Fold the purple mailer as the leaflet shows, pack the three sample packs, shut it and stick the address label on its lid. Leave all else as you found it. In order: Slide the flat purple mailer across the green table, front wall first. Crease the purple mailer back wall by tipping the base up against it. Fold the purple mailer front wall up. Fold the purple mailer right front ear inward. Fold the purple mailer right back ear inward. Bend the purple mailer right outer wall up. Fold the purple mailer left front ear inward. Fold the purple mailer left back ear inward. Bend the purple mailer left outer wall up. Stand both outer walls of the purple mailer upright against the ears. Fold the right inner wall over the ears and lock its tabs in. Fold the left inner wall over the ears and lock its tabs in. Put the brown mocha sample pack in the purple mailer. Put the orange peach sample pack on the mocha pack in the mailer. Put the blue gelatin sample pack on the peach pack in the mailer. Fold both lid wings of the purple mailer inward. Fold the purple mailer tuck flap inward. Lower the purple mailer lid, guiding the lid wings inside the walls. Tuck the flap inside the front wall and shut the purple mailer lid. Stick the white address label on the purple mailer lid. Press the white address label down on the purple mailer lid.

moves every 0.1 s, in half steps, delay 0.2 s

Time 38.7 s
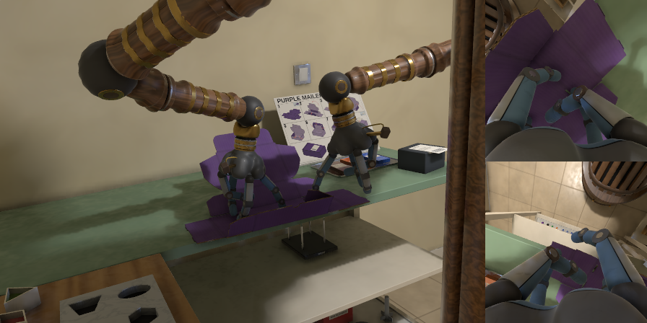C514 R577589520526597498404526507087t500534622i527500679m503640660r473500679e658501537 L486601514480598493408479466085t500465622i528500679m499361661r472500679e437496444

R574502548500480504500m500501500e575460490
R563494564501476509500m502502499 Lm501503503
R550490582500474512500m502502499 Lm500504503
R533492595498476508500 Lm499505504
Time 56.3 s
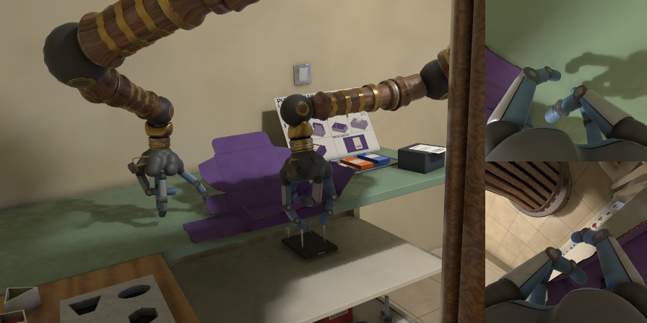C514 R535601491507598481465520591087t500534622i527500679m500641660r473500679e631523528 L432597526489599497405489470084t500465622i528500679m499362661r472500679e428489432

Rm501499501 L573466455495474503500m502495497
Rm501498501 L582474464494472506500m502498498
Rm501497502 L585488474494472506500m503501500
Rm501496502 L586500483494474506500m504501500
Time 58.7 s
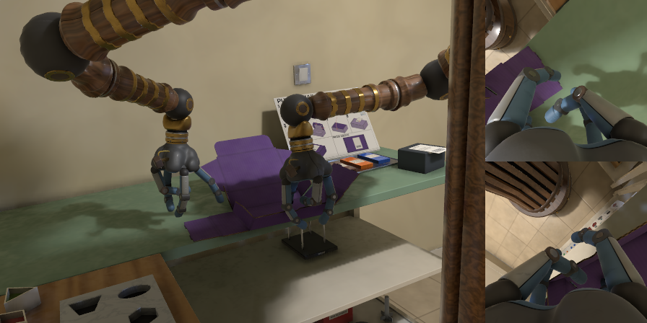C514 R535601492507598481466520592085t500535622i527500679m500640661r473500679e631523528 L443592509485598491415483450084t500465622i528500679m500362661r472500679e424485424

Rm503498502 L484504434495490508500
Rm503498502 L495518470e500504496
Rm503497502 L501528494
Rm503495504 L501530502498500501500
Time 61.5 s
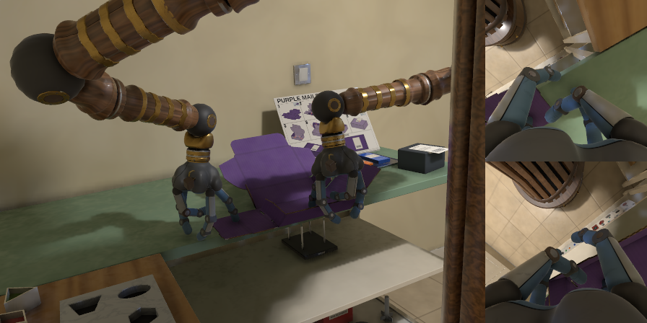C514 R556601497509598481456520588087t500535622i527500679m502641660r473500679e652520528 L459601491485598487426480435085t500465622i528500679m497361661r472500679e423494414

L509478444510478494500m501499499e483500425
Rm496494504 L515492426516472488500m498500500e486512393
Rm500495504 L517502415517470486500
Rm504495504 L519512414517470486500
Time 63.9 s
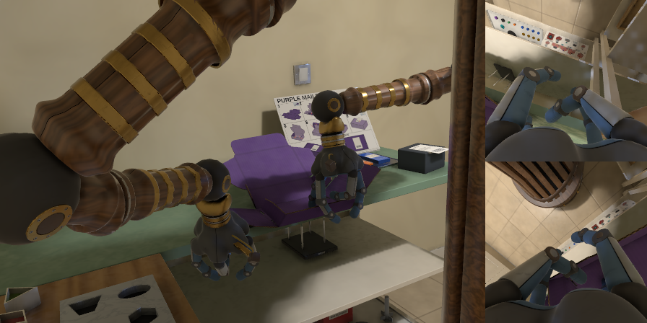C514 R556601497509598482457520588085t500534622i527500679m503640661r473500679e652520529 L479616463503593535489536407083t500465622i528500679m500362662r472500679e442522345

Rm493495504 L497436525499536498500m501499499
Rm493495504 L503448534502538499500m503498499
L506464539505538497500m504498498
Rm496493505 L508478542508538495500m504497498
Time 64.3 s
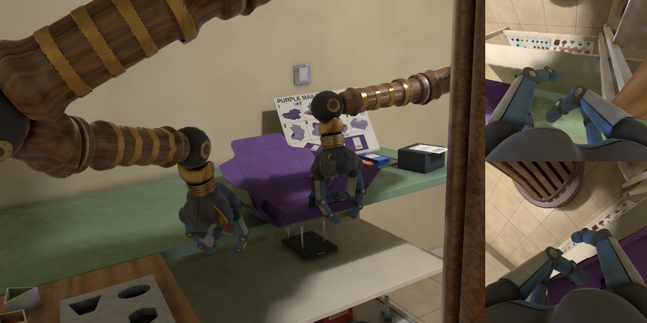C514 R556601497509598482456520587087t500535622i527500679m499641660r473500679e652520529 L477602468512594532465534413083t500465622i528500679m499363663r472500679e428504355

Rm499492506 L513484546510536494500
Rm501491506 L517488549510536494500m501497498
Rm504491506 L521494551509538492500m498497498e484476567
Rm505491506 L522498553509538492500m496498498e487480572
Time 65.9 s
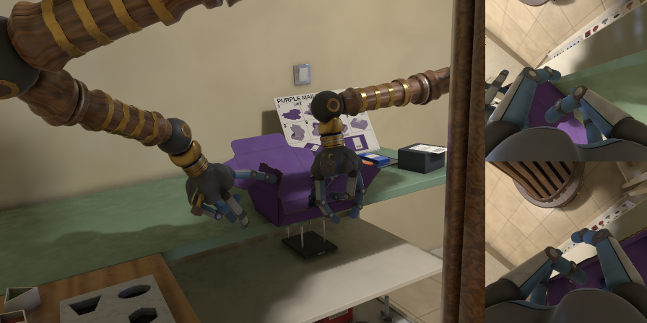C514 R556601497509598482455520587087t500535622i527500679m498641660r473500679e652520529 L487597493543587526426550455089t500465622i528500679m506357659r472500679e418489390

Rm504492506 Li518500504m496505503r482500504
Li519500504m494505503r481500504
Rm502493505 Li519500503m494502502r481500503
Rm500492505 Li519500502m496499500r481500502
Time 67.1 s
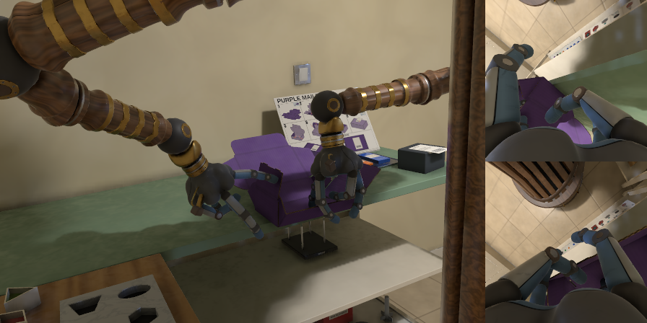C514 R556601497509598482455520587085t500535622i527500679m499640661r473500679e652520529 L487597493543587526426550455088t500466620i595500682m512358659r405500682e418489390

Rm501494504 L495500503507506486500t500500501i518500492m489502501r482500492
Rm502494505 L491500508510510475500i518500491m489502501r482500491
L489500512511512469500i517500490m494500499r482500490
Rm502493505 L487498518513510468500i516500490m501496498r484500490e533580477
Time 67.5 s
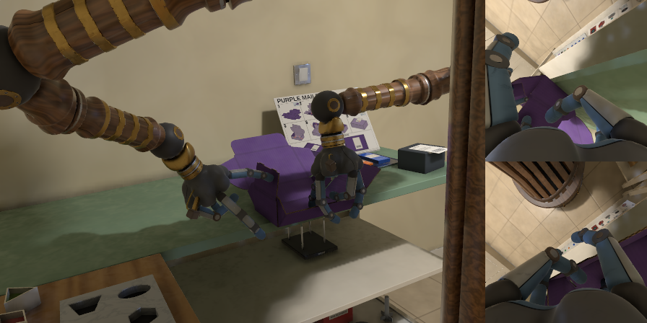C514 R556601497509598482455520587086t500534622i527500679m499641660r473500679e652520529 L486597493548583527428556459085t500466622i616500675m502361661r384500675e418492387

R504500500m501492506 L487498528512506466500i513500491m509495497r487500491e537582495
R503486501m500491506 L486500545511502465500m511495497e542586518
R500462500m499491506 L491504553508498464500m509497498e544584536
R498434501m497494503 L500504545506496465500t500500499m500500501e545574540
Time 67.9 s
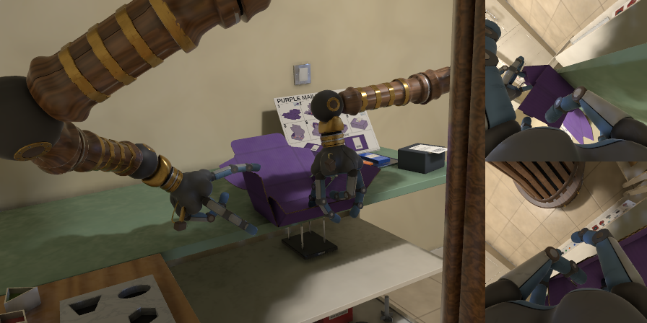C514 R556600497509598481456521587086t500535622i527500679m501640661r473500679e652520529 L483596499571564530444577470087t500466622i637500663m503359660r362500663e425509381

R502422503497496499500m499503498 L508504531507496470500m494502501e539560532
R512426504499490503500m500507496 L511502517505496478500t500500499m493503502
R526440507501482509500m501507496 L510500508501498487500t500500499
R538456511504474514500
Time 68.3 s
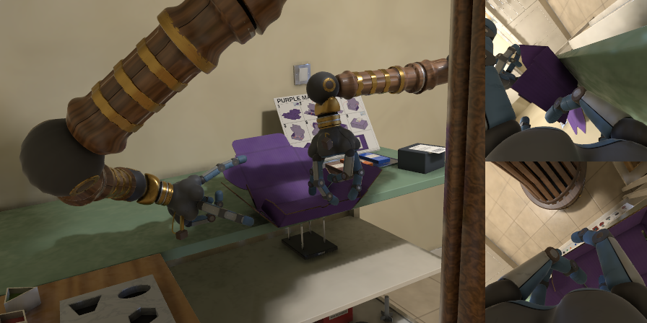C514 R556589498511597478456524586079t500534622i527500679m499633665r473500679e651515532 L483596508583544533463589473088t500466621i639500661m505358660r360500661e434524388

R549468514505468516500m500502498e562466503 Lm499500500
R555476515505466516500m500501499e573464498 L502500499501498502500
R559480517505466516500
R560484519505466516500
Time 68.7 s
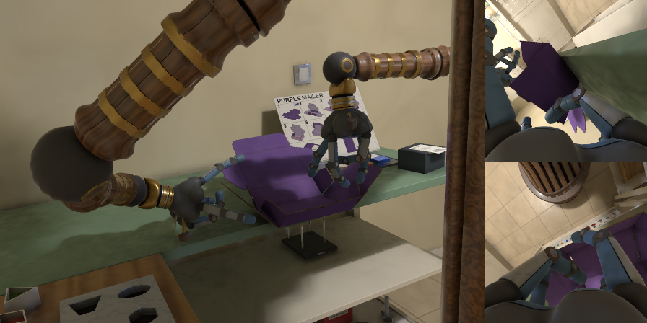C514 R564577501504599484436515575086t500535622i527500679m500640661r473500679e661508533 L484596509585539534469591473087t500466620i639500661m500360660r360500661e436527389

R559486522505466516500
R556486521504468517500
R552488526505468518500 L502498499
R549490528505466518500
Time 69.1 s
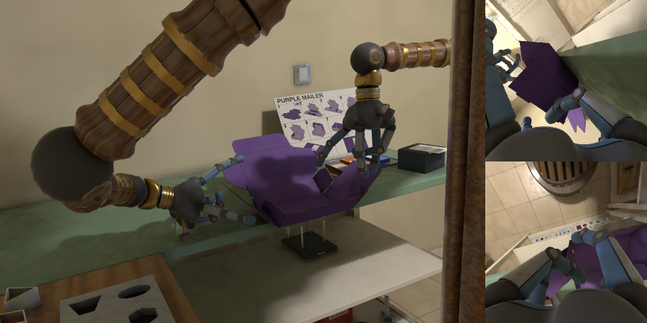C514 R576574505496599488417503556086t500535622i527500679m500640661r473500679e680502529 L484596509585539535469591473087t500466620i639500661m500360660r360500661e436527388

R547492529505466516500e574466467
R546496530505468516500e572468464
R545498533504468517500
R545500533505466518500
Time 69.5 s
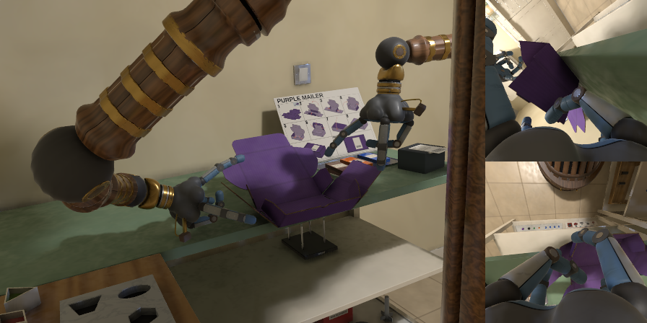C514 R586572512485598489406490534086t500534622i527500679m500640661r473500679e698495521 L484596509585539535469591473087t500466620i639500661m500360660r360500661e436527389

R544500536505466518500
R544500536505468518500
R543500537505468518500
R543500537505468516500
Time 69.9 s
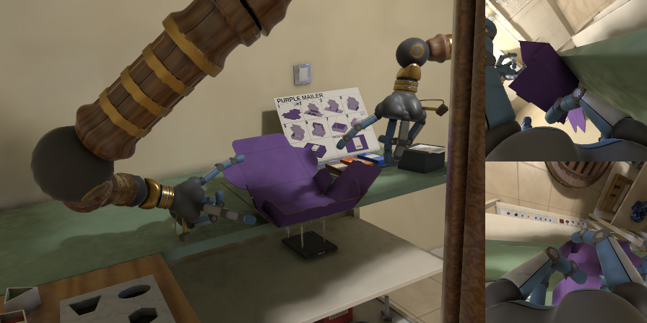C514 R595572519475596487403476509086t500535622i527500679m500640661r473500679e713490511 L484596509585539535469591473087t500466620i639500661m500360660r360500661e436527389

R536500529504472514500
R527500520503478512500
R516500511502488506500
R506498501501496502500
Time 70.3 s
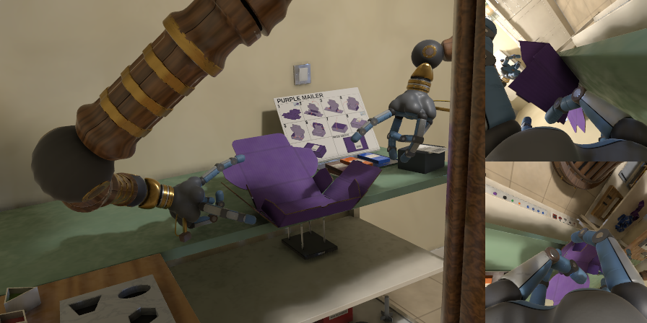C514 R603572527467593483407465487086t500534622i527500679m500640661r473500679e722488502 L484596509585540535469591473087t500466620i639500661m500360660r360500661e436527389

hold
hold
hold
hold
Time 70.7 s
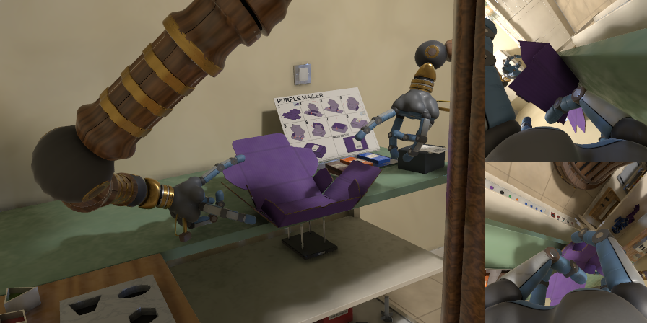C514 R605572528466592483409463483086t500535622i527500679m500640661r473500679e723488500 L484596509585540535469591473087t500466620i639500661m500360660r360500661e436527389

hold
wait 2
Ri492500500m500498501r492500499
Rm500485510
Ri492500500m500483511r492500499
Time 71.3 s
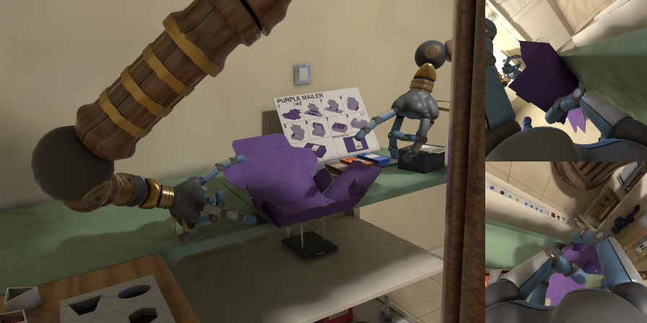C514 R605572527466592483409463483086t500535622i527500679m500640661r472500679e723488500 L484596509585540535469591473087t500466620i639500661m500360660r360500661e436527389

Ri492500499m500483510r490500500
Ri492500499m500482509r489500501
Ri492500499m500482508r490500501
Ri492500499m500481507
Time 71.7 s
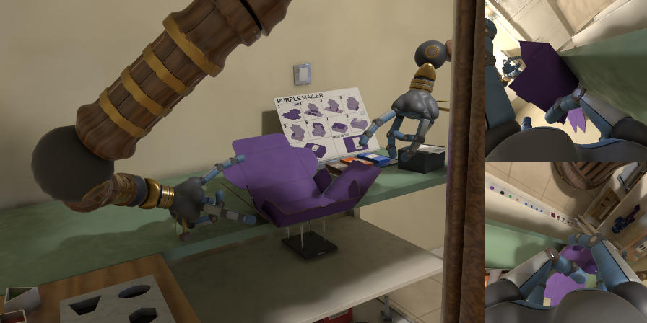C514 R605572527466592483409463483068t500534622i517500679m500622672r461500678e723488500 L484596509585540535469591473087t500466620i639500661m500360660r360500661e436527389

Ri494500499m500481506
Rm500481505
Rm500481504r499500500
Rm500481503
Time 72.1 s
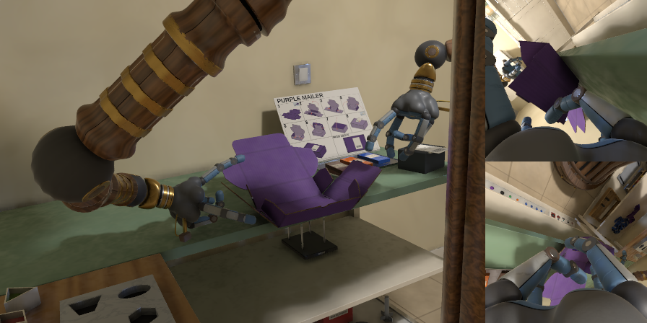C514 R605572527466592483409463483047t500535622i509500678m500601680r454500679e723488500 L484596509585540535469591473087t500466620i639500661m500360660r360500661e436527389

Rm500481502
R502500499m500481501
R502502503502494503500m500481500
R501508509505490508500m500485499e502502496
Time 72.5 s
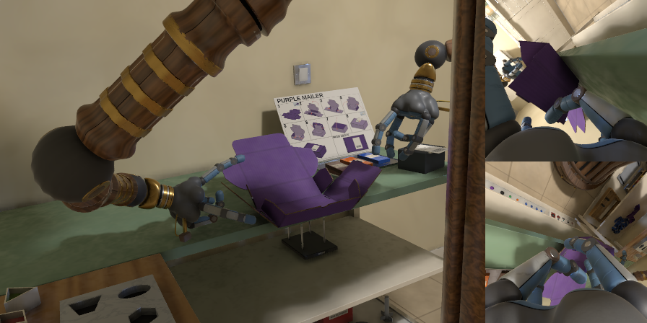C514 R605572528466592483409463483021t500534622i508500678m500575685r453500679e723488500 L484596509585540535469591473087t500466620i639500661m500360660r360500661e436527389

R500514519510482515500m500489498e504514488
R500518529513476520500m500492498
R501522535514474522500m500494498 L501500497
R503524538514474522500m500494497
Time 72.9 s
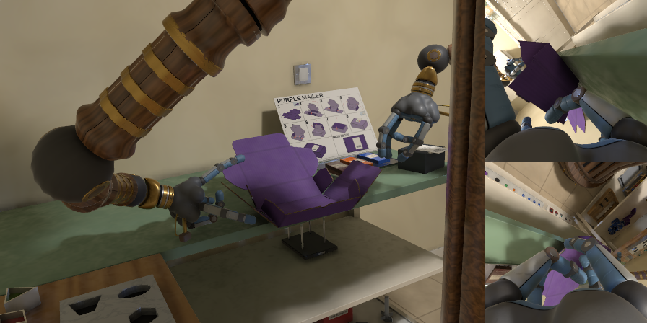C514 R604575531460590483414457472002t500535622i508500678m500557683r453500679e724489499 L484596509585539535469591473087t500466620i639500661m500360660r360500661e436527389

R502524539515474524500m500495497
R499522539515472524500m500495497
R500522538515472524500
R499522536515474524500
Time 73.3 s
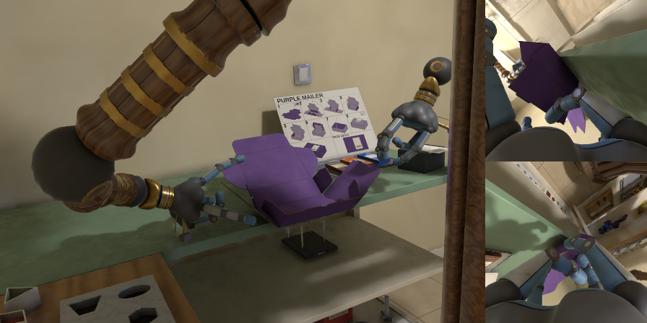C514 R604580540449584483430448451000t500535622i508500678m500549680r453500679e724497494 L484596509585540535469591473087t500466620i639500661m500360660r360500661e436527389

R499522532514474522500
R498522530514474522500
R496520527515474524500
R496520519515472524500e472540504 L499498498
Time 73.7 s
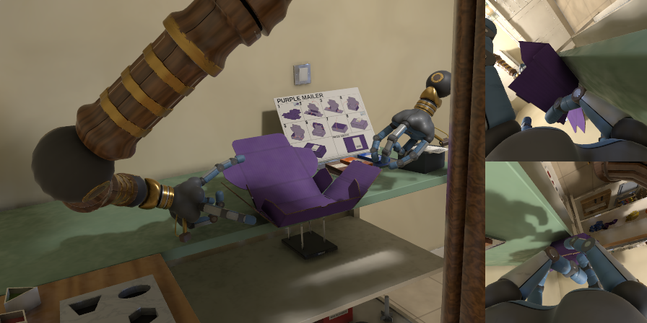C514 R604585548439576479452443433000t500534622i508500678m500547679r453500679e721507491 L484596509585540535469591473087t500466620i639500661m500360660r360500661e436527389

R494518513516472521500
R490518506515476519500
R479526497509486513500
R471530488
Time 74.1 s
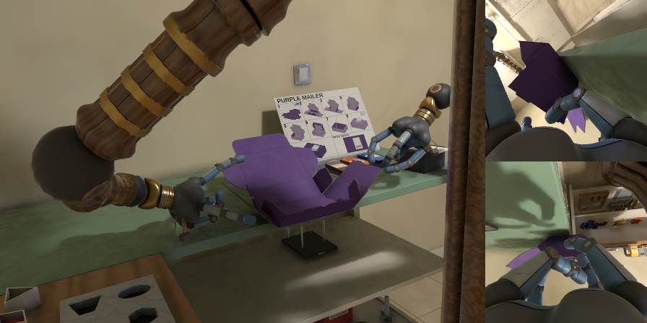C514 R602589552431568473477445419000t500535622i508500678m500547679r453500679e715516491 L484596509585540535469591473087t500466620i639500661m500360660r360500661e436527389

R466516484
R465498487e489502512
R467484486500500500500e493496514 L509500499501502497500
R471474485e496494512 L518500503501502494500
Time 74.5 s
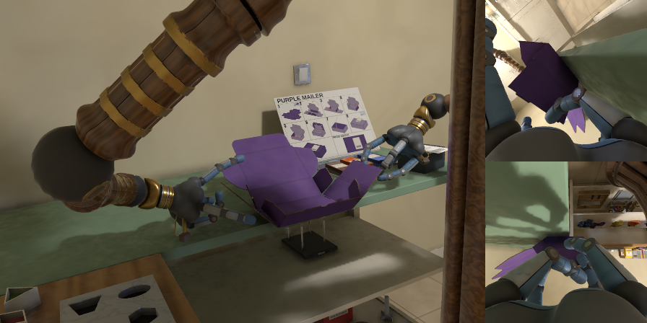C514 R596593550429565472483446418000t500534622i508500678m500547679r453500679e710522491 L484596509585540535469591473087t500466620i639500661m500360660r360500661e436527389

R472472487499500503500e497496509 L530500509503502491500
R472474487 L539500513505502490500
R470478486 L544502512505500490500
R467482486 L544502512503500493500
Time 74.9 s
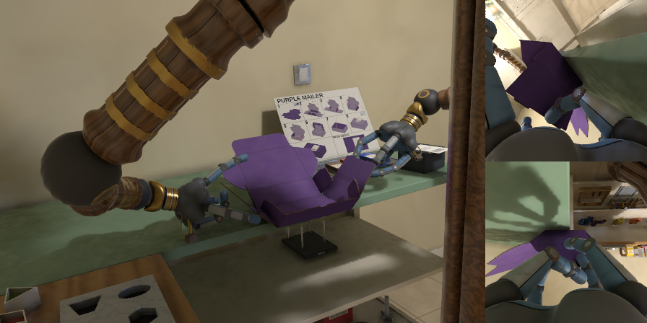C514 R589588547429564472484446418000t500535622i508500678m500547679r453500679e710521493 L489597510587535534473593475087t500466620i639500661m500360660r360500661e438530390

R464486485 L542500513502500496500e511512517
R463488483 L542498513e508508516
R463490483 L540500515501500497500e511510514
R463494483 L542500513501500497500t500502498e514512517
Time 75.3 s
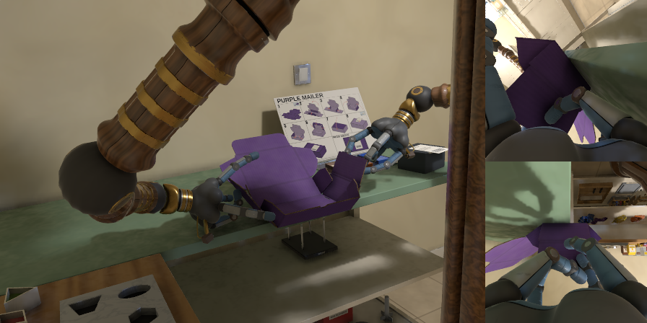C514 R581585545429564472484446418000t500534622i508500678m500547679r453500679e708521495 L498597514589530535477595477087t500466620i639500661m500360660r360500661e442534393

R463496483 L542498513502500496500t500504501e515512516
R466498484 L541498512t500506504e514512515
R472500487 L534500512504500500500t500505503e513512513
R481500489r499501501 L527500509508502502500t500503500e512510511
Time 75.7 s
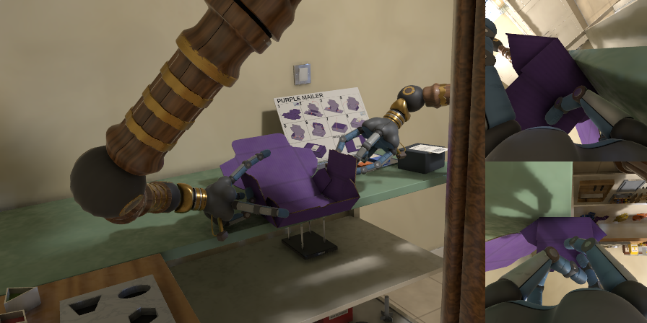C514 R574584542429564472484446418000t500535622i508500678m500547679r453500679e706522498 L507597517590527535480595478089t500468619i639500661m500360660r360500661e445537396

L518498505508502502500t500500494e510508508
Rr498501501 L511498502508502502500t500497489e506506506
R501498497 Lt500494486e503502505
L502498499t500493487
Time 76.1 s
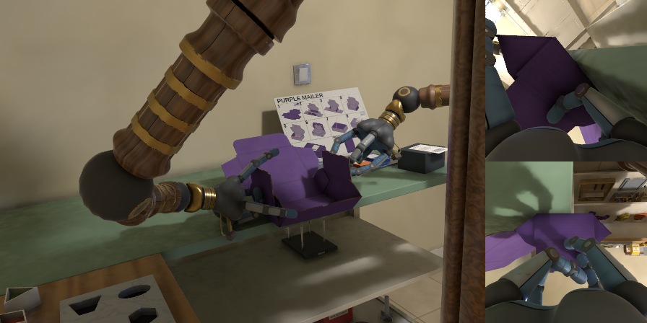C514 R570584540429564472484446418000t500535622i508500678m500547679r453500679e704523499 L512597519590526535479596483092t500472616i639500661m500360660r360500661e447539397

Rr499500500 Lt500496499m500501500r501499500
Lt500500510m500502501
Rr499499499 L501498497t500502512i498500501m500503501
Rr499499499 Lt500506515i486500509m500499500r512500508
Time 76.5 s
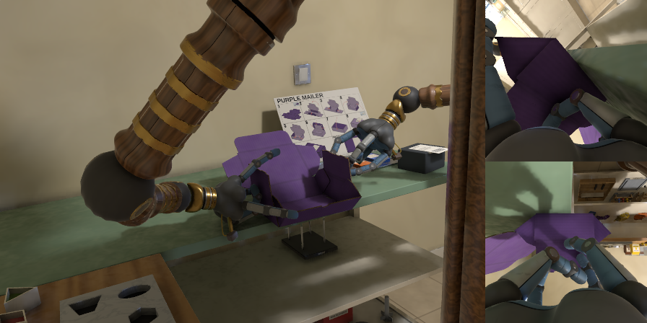C514 R570584540429564472484446418000t500534622i508500678m500547679r453500679e704523499 L512597519590526535478596485084t500464606i640500661m500360661r361500661e448539398

Lt500508512i483500510m500498499r517500510
Lt500509508i483500510r517500510
Rr499501501 Li482501509r518500509
Rr499502502 Lt500500495i482502508r518500508
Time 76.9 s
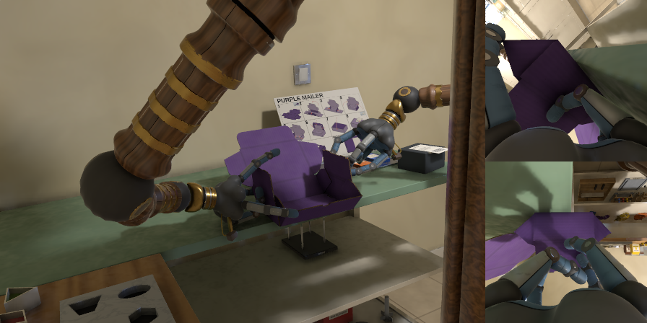C514 R570584540429564472484446418000t500535622i508500678m500547679r453499678e704523499 L512597519590526535478596484091t500472622i629499668m500360661r373500669e448539397

Rr500503503 Lt500494485i482503508r518501507
Lt500492491i482504507r519501507
Lt500494501i481505506r519501505
Rr500499500
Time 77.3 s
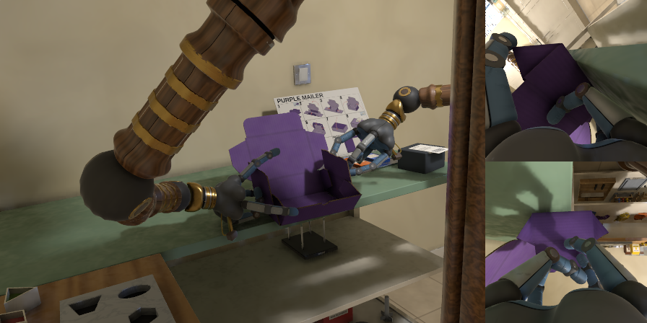C514 R570584540429564472484446418000t500534622i508500678m500547679r453501679e704523499 L512597519590526535478596484093t500472617i617499673m500360661r388500676e447539398

Rr498498499 Lt500499507i485495503r510497501
Rr496496498 Lt500500503i483492503r510495501
Rr493496498 Lt500500501i481490503r510493501
Rr492498498 Lt500501501i482493502r511494501
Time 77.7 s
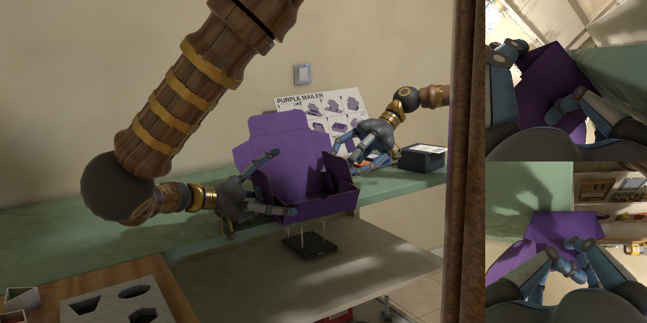C514 R570584540429564472484446418000t500535622i508500678m500547679r455500679e704523499 L512597519590526535478596484086t500466619i599501679m500360661r402501679e448539397

Rr493501500 Lt500500505i487498501m500501501
Rm500502501r495505502 Lt500500503i493503500r512499501
Rr502507503 Lt500499505i498507498r512502501
Rm500501500r508509502 L502498499500500500500t500499504i503510497r512504501
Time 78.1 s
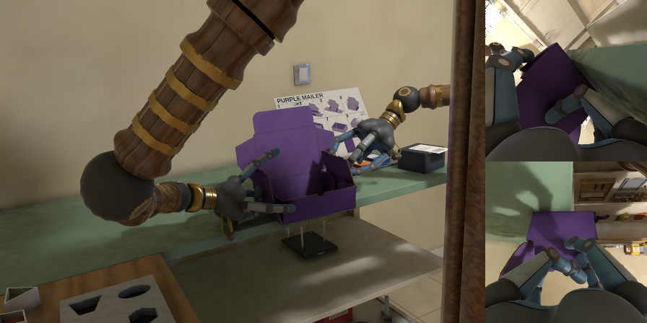C514 R570584540429564472484446418000t500534622i508500678m500546679r449497677e704523499 L512597519590526535478596484087t500466621i587495681m500360660r407497679e448539397

Rr508507502 Lt500499501i504510496r512505500
Rr507503502 Lt500500497i500507497m500499499r511505500
Rr501497502 L501500497t500502498i494501499r509503499
Rr495490501
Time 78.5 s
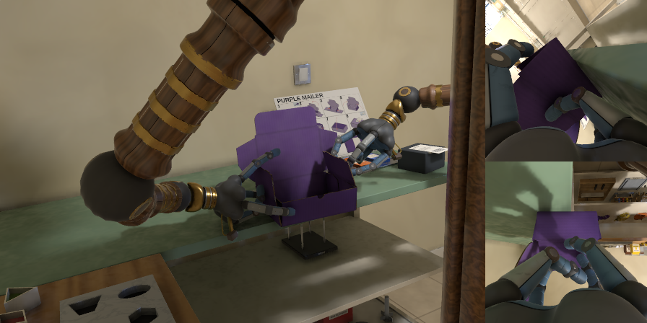C514 R570584540429564472484446418000t500535622i508500678m500548679r458506679e704523499 L512597519590526535478596484084t500465624i593506677m500361661r414502679e448539397

Rr491487499
Rr492487498 Lt500501497i493488504r493493500
Rr492493498 Lt500503499i493487504r492489500
Rr492502498 Lt500503500i493487504r493487500
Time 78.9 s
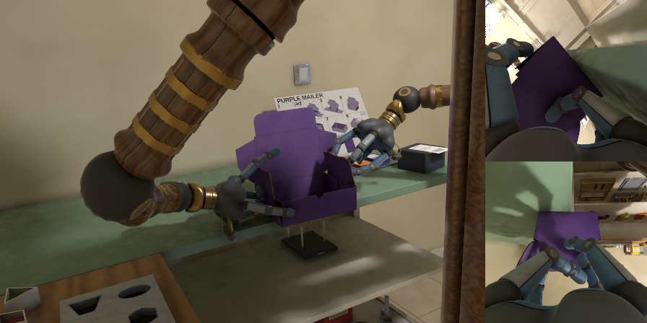C514 R570584540429564472484446418000t500535622i508500678m500548679r455495679e704523499 L512597519590526535478596484087t500466622i592505676m500360660r416504678e448539397

Rr494513499 Lt500501498i492492503r497492500
Rm500500501r497513501 Lt500498500i490498503r503500502
Rr503513503 Lt500497502i489506501m500501501r509509502
Rr508512502 Li503513497r509513500
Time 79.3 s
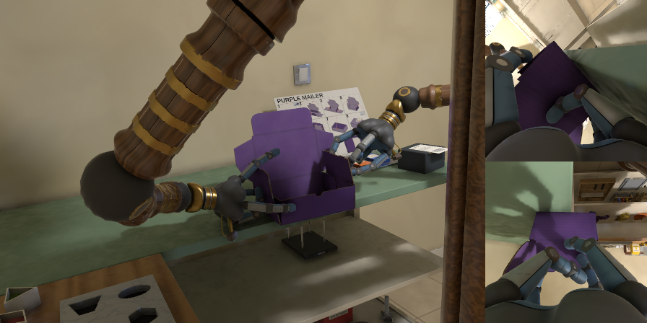C514 R570584540429564472484446418000t500534622i508500678m500547679r448498677e704523499 L512597519590526535478596484090t500469619i588492680m500360660r406491678e448539397

Rr508508502 Lt500497503i507513496r510513500
Rr508500502 Lt500498503i507512495m500500499r510513499
Rr504490501 Lt500499503i504506496r510507499
Rr500487500 Li497498498m500499499r509499500
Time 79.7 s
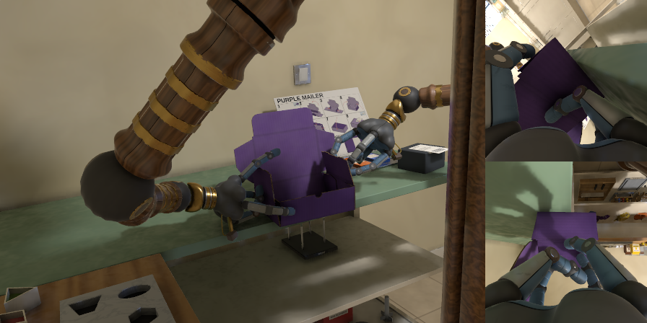C514 R570584540429564472484446418000t500535622i508500678m500547679r456510679e704523499 L512597519590526535478596485084t500465622i591506678m500360661r412505679e448539398

Rm500500499r492487498 Lt500504501i490488502r505490501
Rr492491498
Rr495501499 Lt500501498i493495504r496494501
Rm500503500r499506500 Lt500499497i493497504r495496501
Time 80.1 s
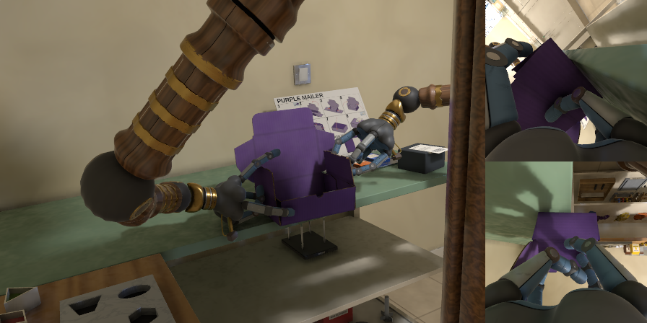C514 R570584540429564472484446418000t500534622i508500678m500546679r455494679e704523499 L512597519590526535478596484085t500466623i592502676m500361661r416503678e448539397

Rm499504501r500511501 Lt500499498i493497504m500498499r494495501
Rm500501501r499513502 Lt500500498i492497504
Rr498513502 Li491498503m500498499r501499500
Rr496509502 Li491499500r506502499
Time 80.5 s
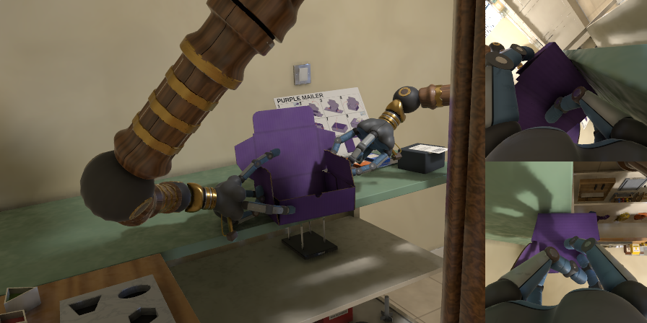C514 R570584540429564472484446418000t500535622i508500678m500549679r454500678e704523499 L512597519590526535478596484087t500466621i588499680m500359660r408497679e448539397

Rm500499500r496502501 Lt500500501i497500499m500501501r507505500
Rr496492500 Lt500499502i501501497m500502501r501502500
Rr497487499 Li504502496m500503501r509501500
Rr497487498 Lt500500499i505503496m500501501r514499501
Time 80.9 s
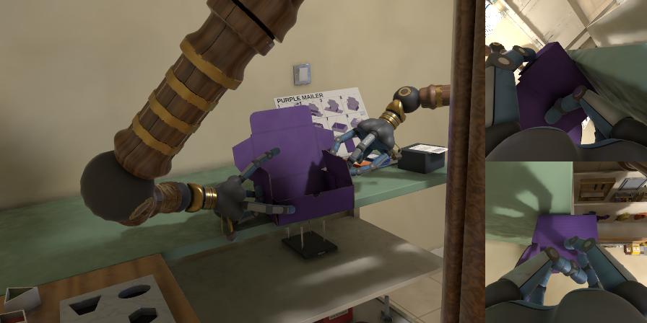C514 R570584540429564472484446418000t500534622i508500678m500548679r452508680e704523499 L512597519590526535478596484088t500466620i586499680m500358660r408501678e448539398

Rr498489497 Lt500503500r517498501
Rr500495498 Li500502499m500498499r516496501
Rr502504501 Lt500501499i493500503r511494502
Rm499499499r502508502 Lt500499499i492498504m500502501r505493501
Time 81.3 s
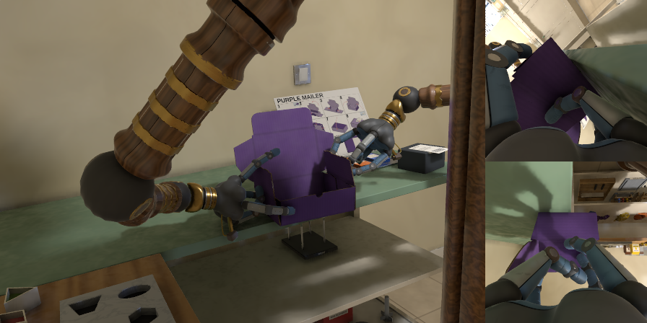C514 R570584540429564472484446418000t500535622i508500678m500548679r450491677e704523499 L512597519590526535478596484088t500467621i594502676m500359660r417502679e448539397

Rr502507502
Rr501508502
Rr500511502
Rm500501501r499511502
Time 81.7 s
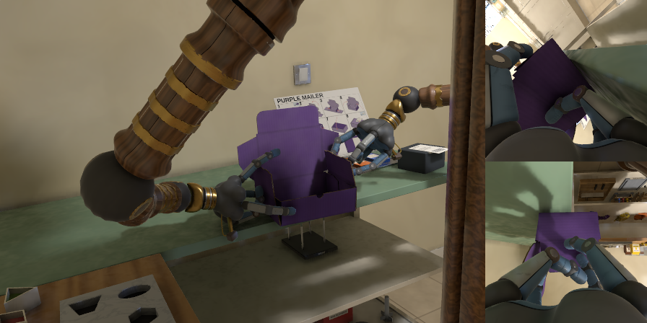C514 R570584540429564472484446418000t500535622i508500678m500546678r453497678e704523499 L512597519590526535478596484087t500467620i592502678m500360661r418497680e448539397

Rr498508501
Rr496502500
Rr495495499 Lt500499501m500499500r494504499
R500502493r494489498 Lt500499502i491497500m499499499r490507498
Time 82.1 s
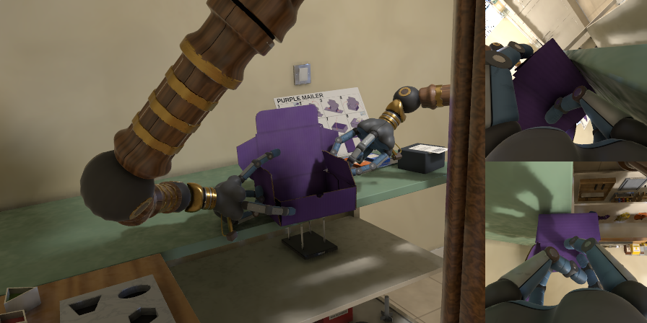C514 R570584540428564472484446418000t500534622i508500678m500548679r454507680e704523499 L512597519590526535478596485086t500467620i592502679m500360661r418497680e448539398

R502506489500502500500r495487498 Li488496500m499499499r487508496
R501514483502504499500r498489498 L502498496i489496500m499500500r489506497
R496522479501506497500r502497500 Lt500503499i491497501r496501499
R487522480502504496500m501501500r504505501 Lt500505502i495499501r507496502
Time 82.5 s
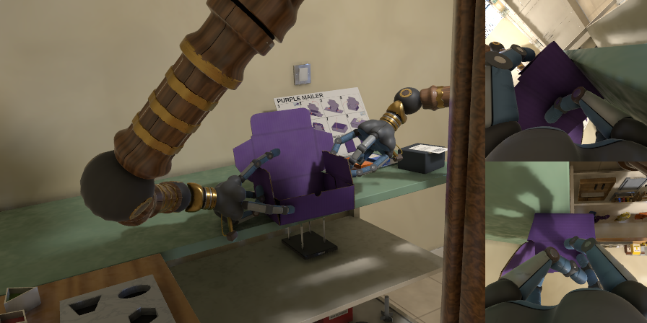C514 R571585539428564473483445418000t500535622i508500678m500547679r449494677e704523498 L512597519590526535478596484086t500465621i585499678m500360661r406504677e448539398

R479520485503502493500m501503501r503508502e486498516 Lt500506503i501501501m501500500r516490503
R477514491506500487500m502504501r503511502e483478540
R484506494509500473500m501505501r502513503e482454561 Lt500495497i506502500
R487502491511500465500m500503501r502513502e475440576 Lt500491493i506502499
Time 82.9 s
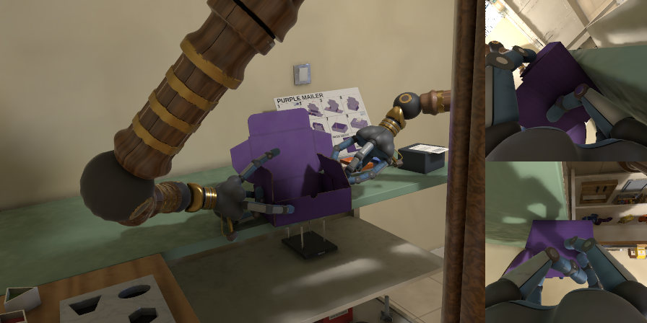C514 R568590536430567475479447418000t500534622i508500678m501547679r454497677e704524497 L512597519590526535478596484091t500470621i585499679m500359660r407501678e448539397

R489500490511498462500m499500500r500509502 Lt500489493i504502499
R489502490513498461500m497495500r496501503 Lt500491498i500501499
R489506490513498461500m497492499r494492502 Lt500497504i493498500
R489510490513498461500 Lt500506515i488497501
